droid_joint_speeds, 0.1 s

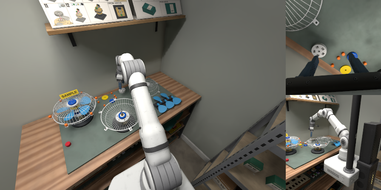R joints 9 51 61 6 66 -66, 755 -82 139, 5 9 -99, -81 58 1, 77. Torso joints 519. Base. Camera -2 111 707, 66 -35 -67, -47 -88 0

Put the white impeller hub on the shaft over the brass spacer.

[0.05, 0.78, -1.14, 0.03, 0.30, 0.07, 0.30, 0.000, 0.000, 0.000, 0.00]
